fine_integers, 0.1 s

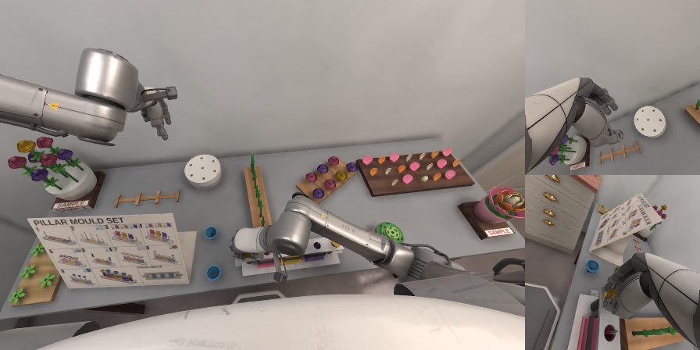R 296 21 114, -1 0 -100, 34 94 0, 18, tips 16 33 133, 27 64 134, 7 72 136, -11 44 63. L 582 212 383, 1 0 -100, -98 -17 -1, 40, tips 14 -23 134, 25 -79 136, 6 -79 135, -11 -43 71. Base. Head -6 55. Camera 122 -5 785, 57 -6 -82, -11 -99 0
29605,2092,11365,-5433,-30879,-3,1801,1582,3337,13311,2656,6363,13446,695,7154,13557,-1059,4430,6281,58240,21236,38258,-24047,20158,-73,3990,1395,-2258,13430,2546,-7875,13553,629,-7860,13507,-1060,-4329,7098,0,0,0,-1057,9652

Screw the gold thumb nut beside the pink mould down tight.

30132,2021,11408,-5454,-30960,-2,352,1682,5637,12511,2356,5563,13146,595,5454,12857,-1056,4448,6266,58437,21149,38151,-24040,20152,-34,3999,1412,-2262,13432,2535,-7926,13551,627,-7864,13503,-1064,-4296,7097,12,-9,-6,-1052,9651
